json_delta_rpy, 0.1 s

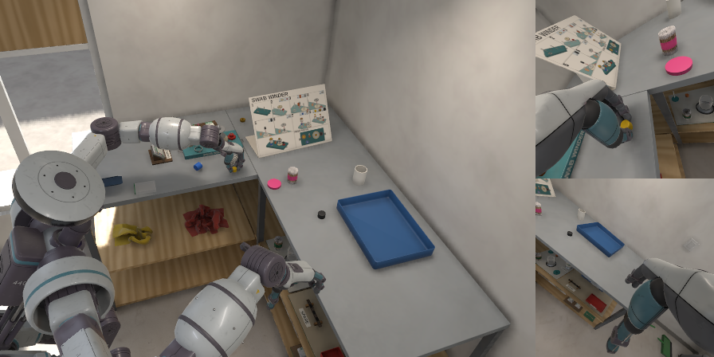R 662 -496 315, 0 0 -100, 100 0 0, 119, tips 21 -14 152, 30 130 154, 6 130 155. L 894 403 25, 0 0 -100, -97 -23 0, 15, tips 22 -40 153, 34 -76 155, 9 -75 155. Base. Camera 212 -1083 1387, 38 65 -66, 88 -47 4

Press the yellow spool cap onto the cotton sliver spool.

{"left": {"position": {"x": -5.6, "y": 10.2, "z": 10.2}, "rotation": {"roll": 0.0, "pitch": 0.0, "yaw": 0.5}, "grip": 0.01}}
